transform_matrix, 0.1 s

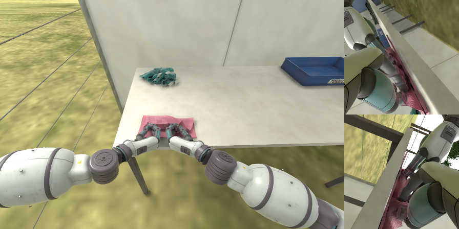R 631 -29 37, 97 4 -22, -3 100 7, 1, tips 22 51 151, 31 73 154, 6 71 154. L 631 106 37, 97 4 -23, -2 100 8, 0, tips 21 -53 151, 31 -72 155, 6 -62 151. Base. Head 0 46. Camera 231 0 544, 70 0 -72, 0 -100 0
right matrix: -0.222 -0.029 0.975 0.631 0.058 0.997 0.043 -0.029 -0.973 0.066 -0.220 0.037; gripper: 0.001; thumb: 0.022 0.051 0.151; index: 0.031 0.073 0.154; middle: 0.006 0.071 0.154
left matrix: -0.228 -0.023 0.973 0.631 0.069 0.997 0.040 0.106 -0.971 0.076 -0.225 0.037; gripper: 0.000; thumb: 0.021 -0.053 0.151; index: 0.031 -0.072 0.155; middle: 0.006 -0.062 0.151
base: 0.000 0.000 0.000
head: 0.000 0.801

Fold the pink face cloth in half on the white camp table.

right matrix: -0.210 -0.021 0.978 0.627 0.060 0.998 0.035 -0.030 -0.976 0.066 -0.208 0.032; gripper: 0.000; thumb: 0.024 0.069 0.144; index: 0.030 0.059 0.149; middle: 0.006 0.066 0.151
left matrix: -0.211 -0.025 0.977 0.628 0.069 0.997 0.040 0.106 -0.975 0.076 -0.208 0.032; thumb: 0.024 -0.071 0.144; index: 0.029 -0.054 0.148
head: 0.002 0.801
